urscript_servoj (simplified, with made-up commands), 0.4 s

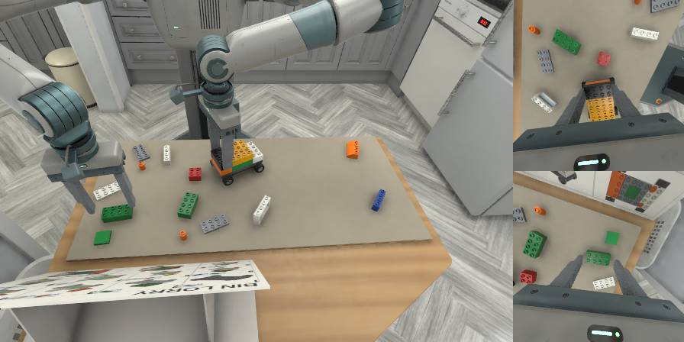R joints 95 31 -107 87 -85 76 46, 669 -184 56, 0 0 -100, 16 -99 0, 76. L joints 100 24 -107 109 -86 75 18, 546 68 81, 1 0 -100, -90 -43 0, 62. Torso joints 569. Base. Camera 1064 92 594, -67 9 -74, 8 100 5
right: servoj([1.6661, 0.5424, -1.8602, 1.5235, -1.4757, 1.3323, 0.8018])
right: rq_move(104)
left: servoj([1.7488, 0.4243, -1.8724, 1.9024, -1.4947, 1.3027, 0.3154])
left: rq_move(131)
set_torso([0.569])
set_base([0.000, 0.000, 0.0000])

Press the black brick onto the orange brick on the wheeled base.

right: servoj([1.6694, 0.5434, -1.8593, 1.5261, -1.4740, 1.3347, 0.8029])
left: servoj([1.7523, 0.4283, -1.8706, 1.9112, -1.4915, 1.3085, 0.3185])
left: rq_move(151)
set_torso([0.568])
set_base([0.000, 0.000, 0.0002])
